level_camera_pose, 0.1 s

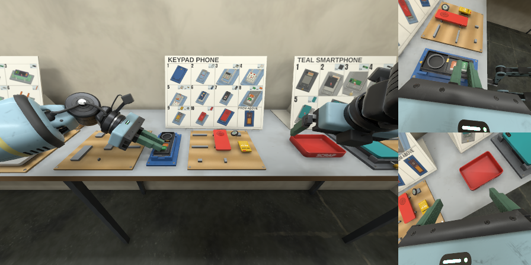R 318 208 279, 20 79 58, 95 0 -32, 110. L -127 272 320, 82 57 0, 1 -1 -100, 14. Base. Head 0 35. Camera 317, 0 58 82, 100 0 0
R579552320520579558595500468110 L468568330582557500501499400014 B500500500 E500500

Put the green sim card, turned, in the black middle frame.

L469568330582557500501499400029 E499500
